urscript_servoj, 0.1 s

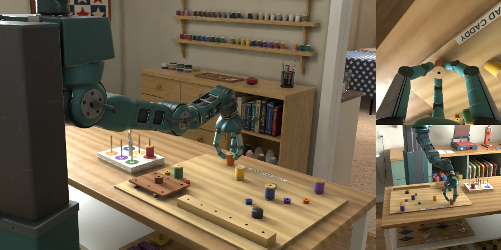R joints 12 66 35 10 -57 163, 750 -127 890, 10 -4 -99, -99 -4 -9, 27, tips 0 -20 154, 20 11 153, -19 11 153. Torso joints 566. Base. Camera -633 -582 1404, 88 39 -27, 42 -91 2
servoj([0.2076, 1.1587, 0.6105, 0.1737, -0.9941, 2.8449])
rq_move(209)
set_thumb([0.000, -0.020, 0.154])
set_index([0.020, 0.011, 0.153])
set_middle([-0.019, 0.011, 0.153])
set_torso([0.566])
set_base([0.000, 0.000, 0.0000])

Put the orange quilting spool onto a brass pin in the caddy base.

servoj([0.2076, 1.1612, 0.6288, 0.1713, -1.0145, 2.8492])
rq_move(237)
set_thumb([0.000, -0.010, 0.148])
set_index([0.008, 0.005, 0.147])
set_middle([-0.008, 0.005, 0.147])
